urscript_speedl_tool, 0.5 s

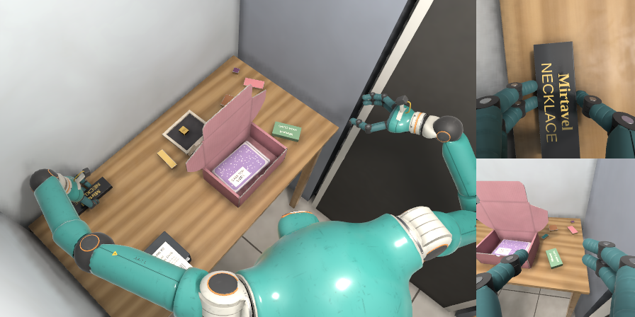R 389 932 664, -77 38 51, 54 -2 84, 71, tips 0 -45 145, 12 43 146, -12 43 146. L -461 1204 503, 20 95 25, 65 6 -76, 45, tips 0 33 145, 12 -31 146, -12 -28 146. Base. Camera 2023, 2 88 47, 100 -3 0

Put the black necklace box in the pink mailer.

speedl(in_tool([0.000, 0.000, 0.000, 0.00, 0.00, 0.00]), a=5) # right
rq_move(112) # right
set_thumb([0.000, 0.000, 0.000]) # right
set_index([0.000, 0.000, 0.000]) # right
set_middle([0.000, 0.000, 0.000]) # right
speedl(in_tool([0.070, -0.007, -0.087, 0.00, 0.00, 0.00]), a=5) # left
rq_move(192) # left
set_thumb([0.000, 0.000, 0.000]) # left
set_index([0.000, 0.000, 0.000]) # left
set_middle([0.000, 0.000, 0.000]) # left
set_base([0.000, 0.000, 0.000])
